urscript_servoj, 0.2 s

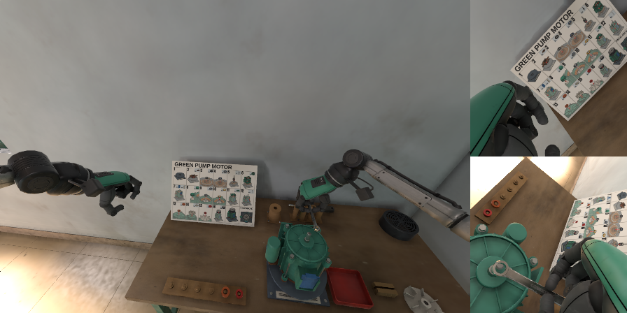R joints 56 45 -58 82 92 -77 -61, 491 -194 286, -1 -12 -99, 4 99 -12, 0, tips 18 34 106, 19 54 108, 7 45 62, -11 41 101, -22 42 51. L joints 33 105 -45 128 78 -38 25, 388 350 371, 0 0 -100, -98 21 0, 15, tips 17 -26 106, 18 -68 108, 6 -44 74, -10 -40 66, -21 -39 59. Torso joints 435. Base. Camera 90 10 755, 83 9 -55, 11 -99 0
servoj([0.9778, 0.7937, -1.0109, 1.4310, 1.6083, -1.3503, -1.0566]) # right
rq_move(255) # right
set_thumb([0.018, 0.034, 0.106]) # right
set_index([0.019, 0.054, 0.108]) # right
set_middle([0.007, 0.045, 0.062]) # right
set_ring([-0.011, 0.041, 0.101]) # right
set_little([-0.022, 0.042, 0.051]) # right
servoj([0.5735, 1.8398, -0.7936, 2.2381, 1.3590, -0.6561, 0.4331]) # left
rq_move(216) # left
set_thumb([0.017, -0.026, 0.106]) # left
set_index([0.018, -0.068, 0.108]) # left
set_middle([0.006, -0.044, 0.074]) # left
set_ring([-0.010, -0.040, 0.066]) # left
set_little([-0.021, -0.039, 0.059]) # left
set_torso([0.435])
set_base([0.000, 0.000, 0.0000])

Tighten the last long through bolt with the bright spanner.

servoj([0.9728, 0.8225, -0.9995, 1.4006, 1.5890, -1.2899, -0.9563]) # right
set_thumb([0.018, 0.039, 0.104]) # right
set_index([0.020, 0.051, 0.106]) # right
set_little([-0.021, 0.041, 0.052]) # right
set_thumb([0.017, -0.026, 0.107]) # left
set_little([-0.021, -0.040, 0.059]) # left
